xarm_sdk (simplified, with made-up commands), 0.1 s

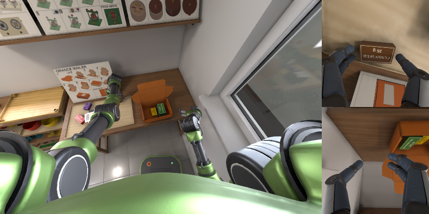R 465 -198 993, 70 13 -70, -26 96 -8, 55, tips 0 -37 145, 12 35 146, -12 35 147. L 657 379 853, 0 0 -100, -43 90 0, 92, tips 0 55 146, 12 -54 147, -12 -54 147. Base. Head -2 60. Camera 100 -2 1665, 50 -2 -87, -3 -100 0
right.set_servo_cartesian([465.4, -197.5, 992.7, -173.4, 44.8, -160.0])
right.set_gripper_position(369)
right.move_thumb(0.0, -36.6, 145.5)
right.move_index(11.5, 35.3, 146.2)
right.move_middle(-11.5, 35.2, 147.0)
left.set_servo_cartesian([656.8, 378.7, 853.3, 179.8, -0.1, -154.3])
left.set_gripper_position(618)
left.move_thumb(0.0, 55.2, 145.6)
left.move_index(11.5, -53.7, 146.9)
left.move_middle(-11.5, -53.5, 146.9)
base.move(0.0, 0.0, 0.0)
head.move(-2.0, 59.9)

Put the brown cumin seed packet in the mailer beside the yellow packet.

right.set_servo_cartesian([465.1, -197.5, 992.8, -173.4, 44.8, -160.0])
right.set_gripper_position(367)
right.move_thumb(0.0, -36.8, 145.5)
right.move_index(11.5, 35.1, 146.3)
right.move_middle(-11.5, 35.5, 146.6)
left.set_servo_cartesian([656.6, 379.1, 845.5, 179.8, 0.0, -154.3])
left.set_gripper_position(625)
left.move_thumb(0.0, 56.0, 146.1)
left.move_index(11.5, -54.2, 146.8)
left.move_middle(-11.5, -54.1, 146.9)
head.move(-2.1, 59.8)
